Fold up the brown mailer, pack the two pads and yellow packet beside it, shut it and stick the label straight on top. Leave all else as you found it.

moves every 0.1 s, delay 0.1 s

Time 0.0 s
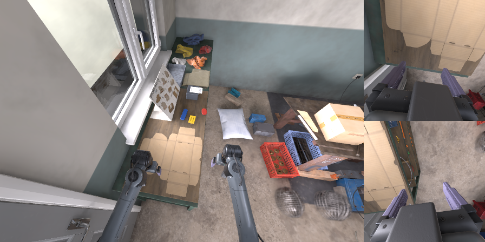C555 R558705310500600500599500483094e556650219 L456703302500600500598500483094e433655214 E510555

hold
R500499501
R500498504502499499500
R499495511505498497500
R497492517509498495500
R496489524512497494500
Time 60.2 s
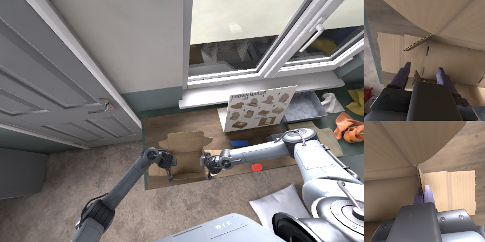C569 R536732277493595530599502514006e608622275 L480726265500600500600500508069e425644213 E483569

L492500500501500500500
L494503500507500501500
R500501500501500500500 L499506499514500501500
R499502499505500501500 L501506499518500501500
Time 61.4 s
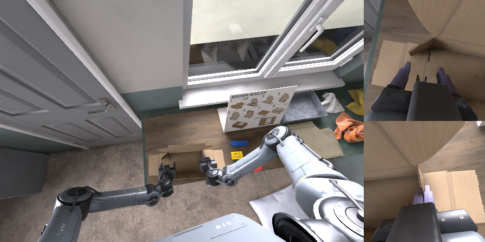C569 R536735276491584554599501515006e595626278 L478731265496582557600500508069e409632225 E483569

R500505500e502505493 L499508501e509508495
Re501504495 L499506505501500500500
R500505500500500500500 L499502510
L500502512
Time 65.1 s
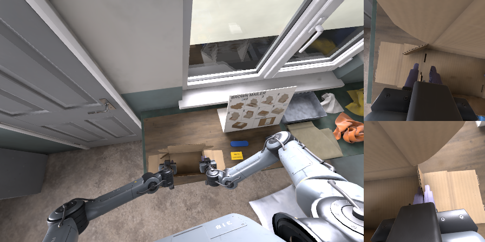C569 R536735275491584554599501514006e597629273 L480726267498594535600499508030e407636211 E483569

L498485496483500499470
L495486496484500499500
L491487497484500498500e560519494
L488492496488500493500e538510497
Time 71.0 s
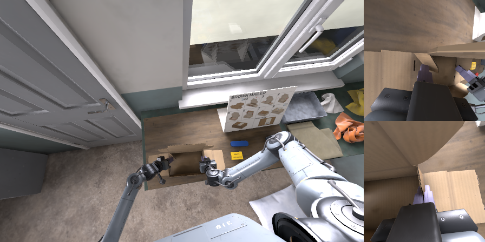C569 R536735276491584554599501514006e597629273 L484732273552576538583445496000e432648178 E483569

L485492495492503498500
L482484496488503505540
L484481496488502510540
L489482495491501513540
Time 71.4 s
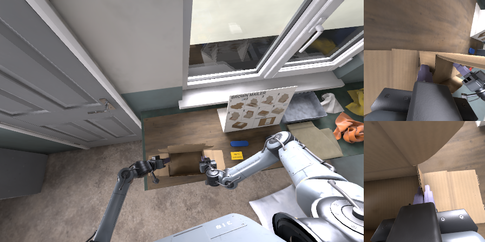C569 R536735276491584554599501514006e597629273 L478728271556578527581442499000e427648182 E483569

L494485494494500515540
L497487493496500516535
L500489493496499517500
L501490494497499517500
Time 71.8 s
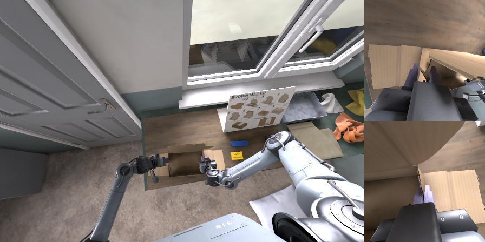C569 R536735276491584554599501514006e597629273 L475721269538590519592460503039e425647184 E483569

L503492495498499517500
L504496496499498517500
L506499497500498517500
L505500498501499516500
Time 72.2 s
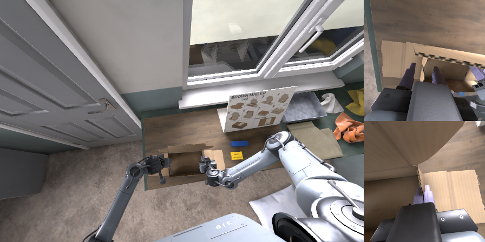C569 R536735276491584554599501514006e597629273 L477718268514598517599485507045e427648186 E483569

L502501498501499510500
hold
hold
L499500498
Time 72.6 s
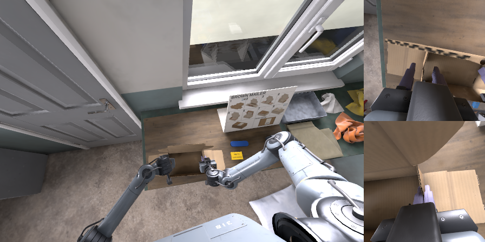C569 R536735275491584554599501514006e597629273 L478718268498598518600501508045e424647191 E483569

L500501499501501500500
L501507500507501500500
L500513501513500501500e459482522
L497517499516500501500e463481526
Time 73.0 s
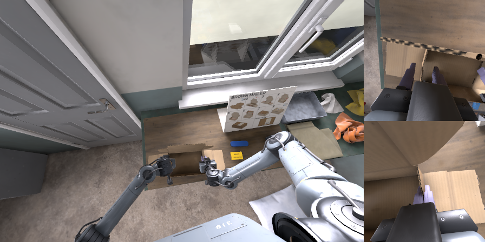C569 R536735276491584554599501514006e597629273 L479719268498597522600500507045e419645194 E483569

L499519498517500500500e475484527
L497518499518500501500e489489528
L498517500518500501500
L498515500516501501500
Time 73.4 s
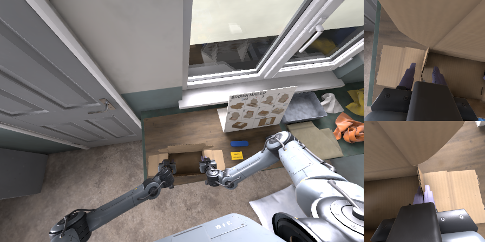C569 R536735276491584554599501514006e597629273 L479726268497589546600500508045e409639205 E483569

L498512500513501501479
L499511500509500501500
L500511501
L500509504
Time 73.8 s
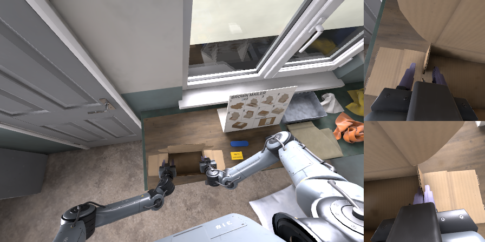C569 R536735276491584554599501514006e597629273 L479732269496578562600500507045e413640210 E483569

L499506508
L499504505
L499502501
hold
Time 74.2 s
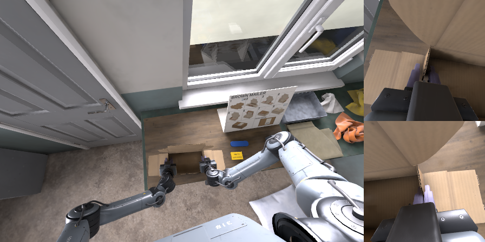C569 R536735275491584554599501514006e597629273 L479735273496578563600500507024e415641211 E483569

L499501498500500500476
Le499499503
hold
hold
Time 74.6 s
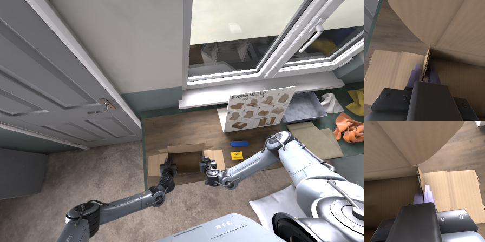C569 R536735275491584554599501514006e597629273 L479735273496578562600500507018e415640211 E483569

L499501498
hold
hold
R501508498 L498504497
R501501499500500500522 L498507495
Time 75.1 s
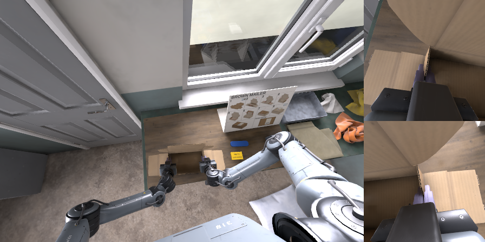C569 R536735275491584554599501514006e597629273 L479734273496578562600500507007e415640212 E483569

R501499499 L498508495
hold
R500500499
hold
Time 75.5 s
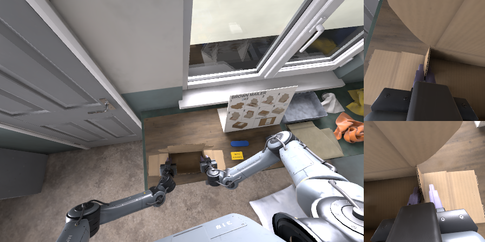C569 R537734276491584554599501514028e598628273 L479734273496578563600499507007e416641211 E483569

L499508495
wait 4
R501501498
R501501497
hold
R500501498
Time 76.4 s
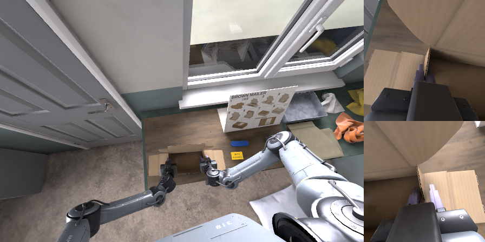C569 R536734275491584554599501514028e598629273 L479735273496578563600499507007e416641211 E483569

hold
R500499498
R501484495e507496500
R502465491499500500472e514492500
R505460486498500500500e518492497
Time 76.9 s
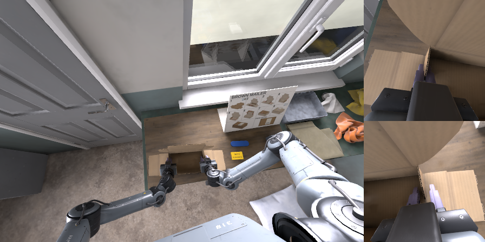C569 R536732275491584554599501514028e599628273 L479735273496578563600499508007e416641211 E483569

R507465482496499502500e521493492
R508478479492499504500e533489486
R509490480489499507500e542481484
R509497479486498509500
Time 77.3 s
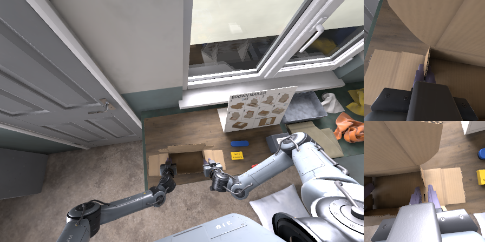C569 R539717268488587548599505515013e610624270 L479735273496578563600499508007e416641211 E483569

R510500478485498509500
R510501477485498509500
R510501476484498509500
R511501476484498508500
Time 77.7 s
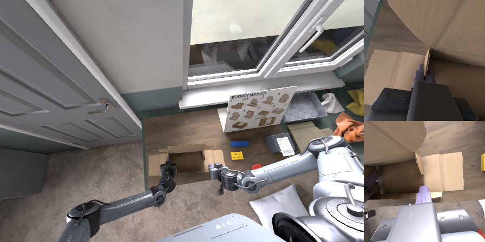C569 R542716259476593529597521514000e625613265 L479735273496578563600499508007e416641211 E483569

R511501477484498508500
R510502477484499509500
R509506478485499508500
R507518482489499506500
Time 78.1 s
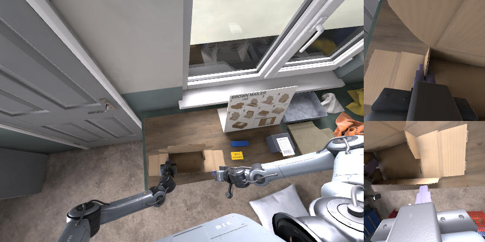C569 R547717250463593507593536510000e632605264 L479735273496578563600499508007e416641211 E483569

R505531488494499503500e489514503
R502532493
R500524497
R500514498
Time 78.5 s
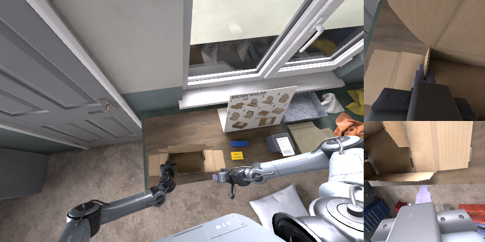C569 R549728245458591497591542507000e629610264 L479735273496578563600499508007e416641211 E483569

hold
hold
hold
R501500510
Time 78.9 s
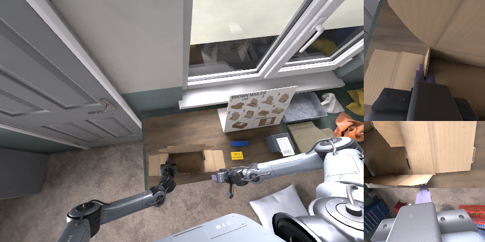C569 R548731245458591497591542507000e627612264 L479735273496578563600499508007e416641211 E483569

R501500521
R500501525
R498502522
R492502522
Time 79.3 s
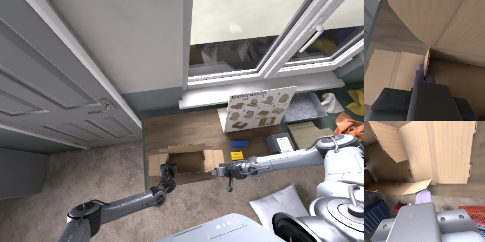C569 R548731253458591496591542507000e627610266 L479735273495578563600500508007e416641211 E483569

R487502521e489503512
R481502517
R477502512
R478501506
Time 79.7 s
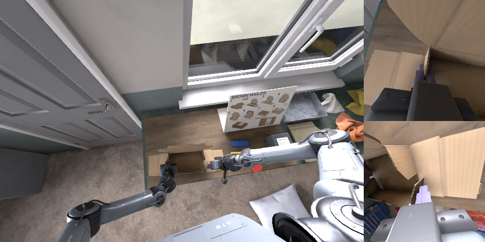C569 R542732262458591497591542507000e623612270 L479735273495578563600500508007e416641211 E483569

R480500502
R480500497
R480500493
R481500487
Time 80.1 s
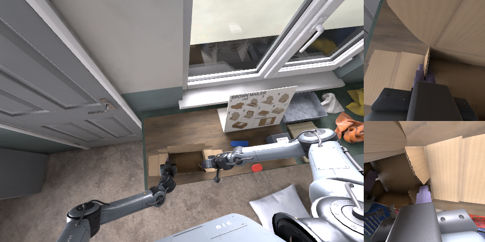C569 R533732263459591497591542507000e617616272 L479735273496578563600499508007e416641211 E483569

R484500483
R490501485e493506500
R496501491
hold
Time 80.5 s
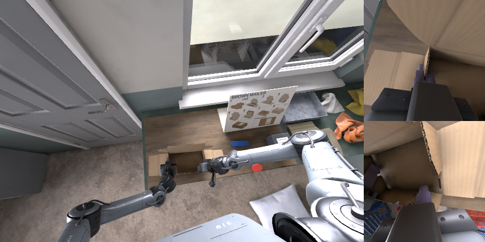C569 R527732257459591497591542507000e614619272 L479735273496578563600499508007e416641211 E483569

hold
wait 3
R502500499
R509500507
R516500515
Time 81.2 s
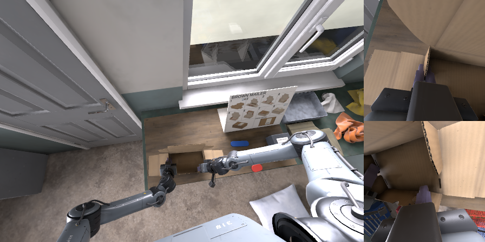C569 R527732257458591496591542507000e613619272 L479735273496578563600499508007e416641211 E483569

R521500515
R522500508
R522501501
R522500498500500499500
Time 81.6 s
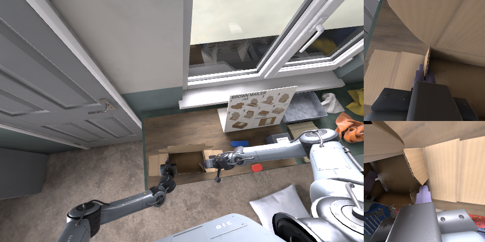C569 R536732263459591497591542507000e618615272 L479735273496578563600499508007e416641211 E483569

R526497501500500493500e509488502
R533496508501500487500e506486507
R541498513502500484500
R547502511501500482500
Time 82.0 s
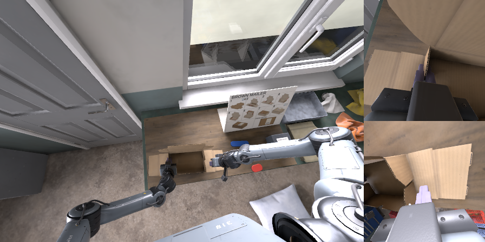C569 R549731266470596498595530508000e622610272 L479735273496578563600499508007e416641211 E483569

R549504512501500483500
R546504511501500484500
R537503508501500487500e500495504
R524502505500500491500
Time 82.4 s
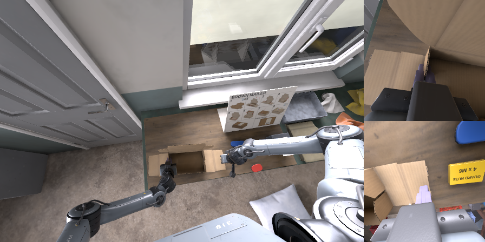C569 R569732271495600500600505508000e625606273 L479735273496578563600499508007e416641211 E483569

R513501502
hold
hold
hold
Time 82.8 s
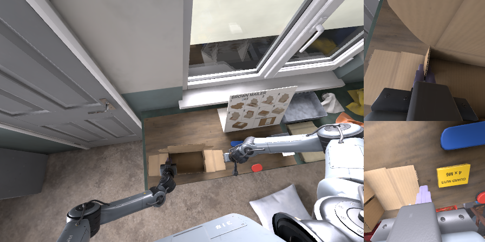C569 R574732272500600500600500508000e625605274 L479735273496578563600499508007e416641211 E483569

hold
R501508499
R501515499501499500500
R499514499
R499510499
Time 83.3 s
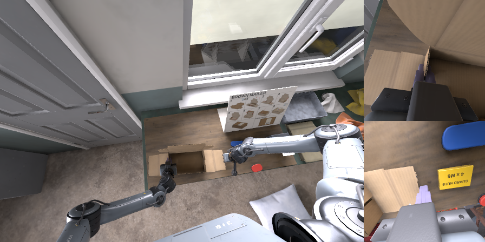C569 R574735272500600500600500508000e624607274 L479735273496578563600499508007e416641211 E483569

R497505499
R495503498
R493503497
R491503497
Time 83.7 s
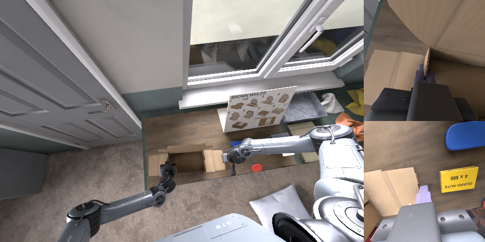C569 R573738273501600500600499509000e622609274 L479735273496578563600500508007e416641211 E483569

R491502497499500504500
R491501497499500508500
R494500497499501512500
R494498497499501516500
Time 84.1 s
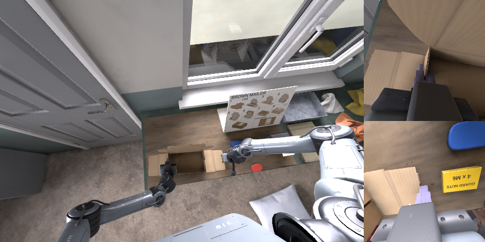C569 R572737272497600500600503509000e623608273 L479735273495578563600500508007e416641211 E483569

R493496497498500518500
R493494498498500519500e512489493
R493493499499500520500
R492493499499500520500
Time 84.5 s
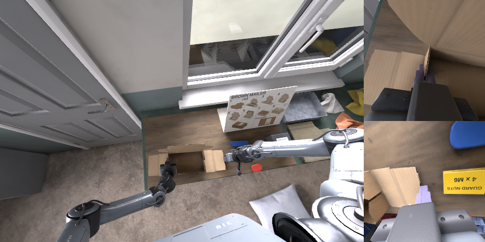C569 R572736272473596498596527507000e629604269 L479735273496578563600500508007e416641211 E483569

R490494498499500519500
R488494498499500518500
R485496498499499518500
R481498497498499517500
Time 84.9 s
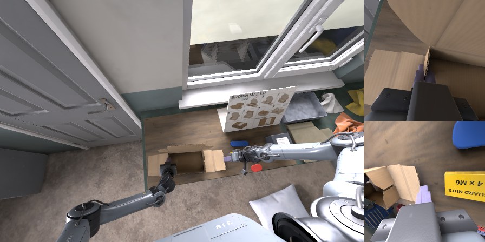C569 R570734272449586496586551507000e632603266 L479735273495578563600500508007e416641211 E483569

R476499496499500513500
R479498497499500507500
R482495497
R482492497500500502500
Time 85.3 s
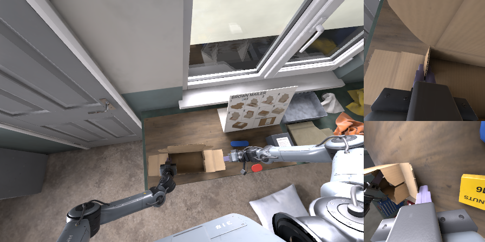C569 R563733272434575495575566506000e630607265 L479735273495578563600500508007e416641211 E483569

R486489497
R485486497
R486486498
R492489498
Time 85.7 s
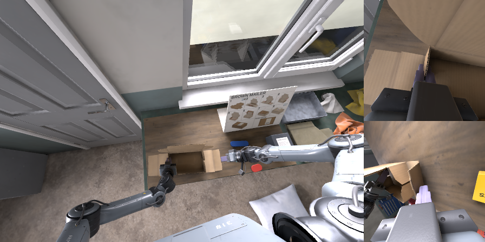C569 R558728271434575495574567506000e632605265 L479735272495578563600500508007e416641211 E483569

R493489498e502493504
R490489498
R488489498
R487490498
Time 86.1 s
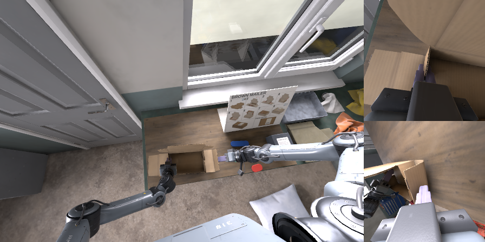C569 R555723271433574495574567506000e633602266 L479735272495578563600500508007e416641211 E483569

R486491498500500499500
R485492497500500498500
R484493497500500498500
R486495498500500498536
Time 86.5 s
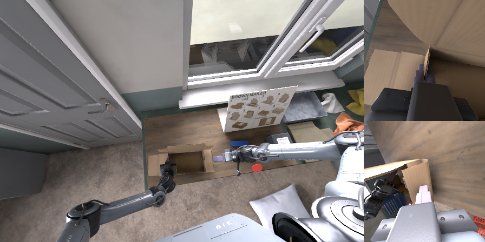C569 R549719270435576495575566506000e633601267 L479735272495578563600500508007e416641211 E483569

R493501498
R500506499
hold
hold
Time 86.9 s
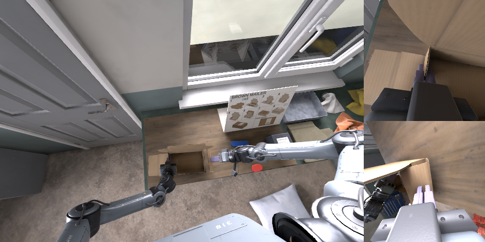C569 R546719270436577495576564506014e632602267 L479735272495578563600500508007e416641211 E483569

hold
hold
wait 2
R490501497
R480501495
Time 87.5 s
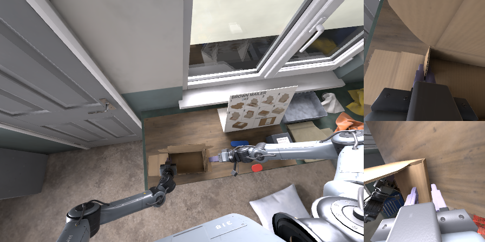C569 R546719270436577495576564506036e632602267 L479735272496578563600500508007e416641211 E483569

R476503495
R481505495500500498500
R489506496500500492500
R496505496500500485500
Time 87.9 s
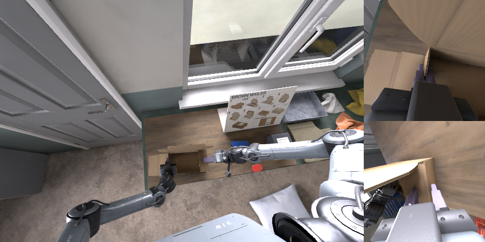C569 R537720269436577496577564506036e628606269 L479735272496578563600500508007e416641211 E483569

R499505498501500481500e486502515
R499506498501500481500
R499507498501500481500
R500508498501500480500
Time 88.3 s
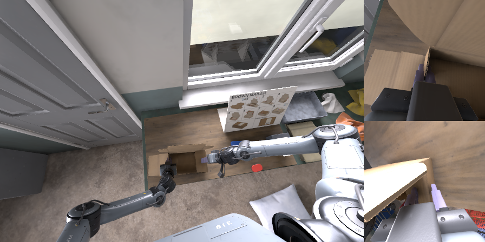C569 R535722269456590497590544507036e622608274 L479735272496578563600500508007e416641211 E483569

R500509498501499480500
R501509498501499481500
R503509498502500481500
R504509498502500482500e461516512
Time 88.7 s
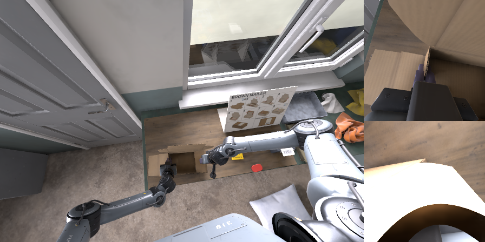C569 R535724269483598498598517508036e611613280 L479735272495578563600500508007e416641211 E483569

R506507499501500488500
R509506499
R509507499
R507508500501500498500
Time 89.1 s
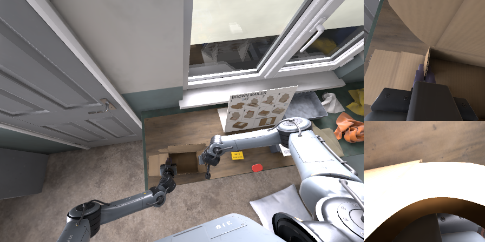C569 R535727269499600500600501508037e601617283 L479735273496578563600500508007e416641211 E483569

R503507502507500499500
R501505505515500501500
R501503505518500501500
R501503506518500501500e496501501
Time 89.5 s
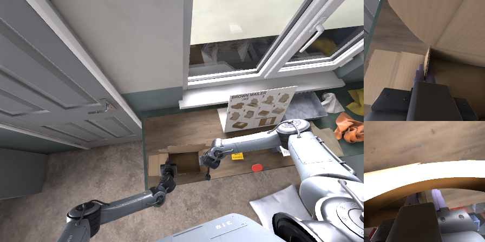C569 R536729270498599512600501508036e601619282 L479735272496578563600500508007e416641211 E483569

R500503507519500501500e487500507
R500503507519500501500e477500512
R501503506519501501500e466501515
R501502507518501501500e457502515
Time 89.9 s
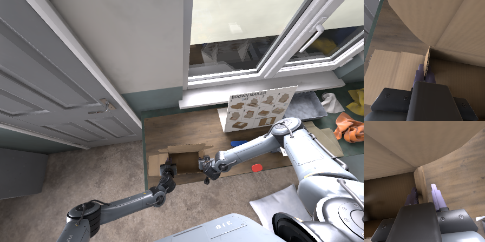C569 R535730273497593538600500508036e596619284 L479735273496578563600500508007e416641211 E483569

R502501505514500501500e462502510
R502501504510500500500e473502505
R500502501507500500500e483506498
R497504501506499501500e495515488
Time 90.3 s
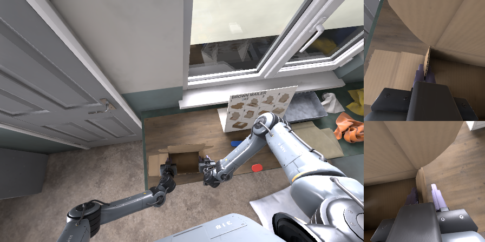C569 R535730275495582557600500508036e581620289 L479735273496578563600500508007e416641211 E483569

R500502501506500500500e504522479
R505500501505500499500e505518482
R505499500503500499500e501508491
hold
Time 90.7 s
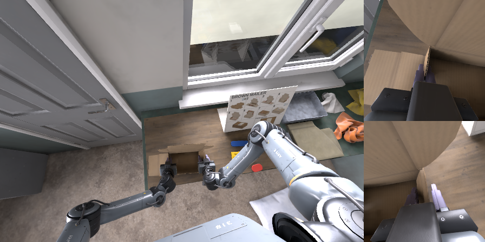C569 R534731276495577563600500508036e581626283 L479735273496578563600499508007e416641211 E483569

R502501499500500500463
hold
hold
hold
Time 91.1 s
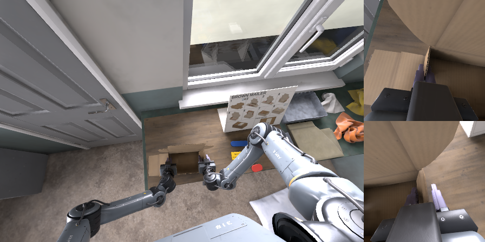C569 R534731277494577564600500508036e581627282 L479735273495578563600500508007e416641211 E483569

L499508496
hold
hold
hold
